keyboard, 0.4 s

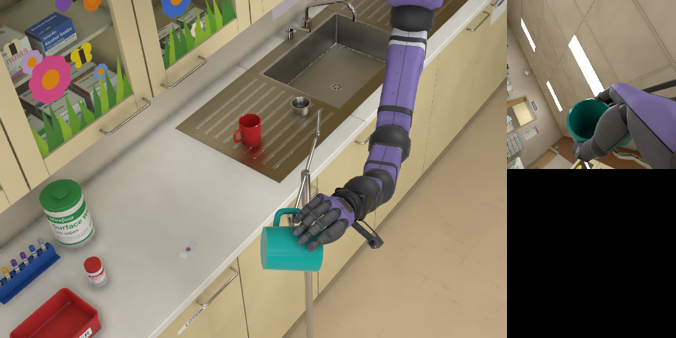R 20 944 748, -75 11 -65, 20 -90 -39, 71, tips 15 3 123, 22 93 122, 4 86 124, -12 85 120, -28 87 105. Base. Camera 1703, -5 70 71, 100 7 0

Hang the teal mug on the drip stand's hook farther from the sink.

> a5 f19 w7 i9 e5 j2 x15
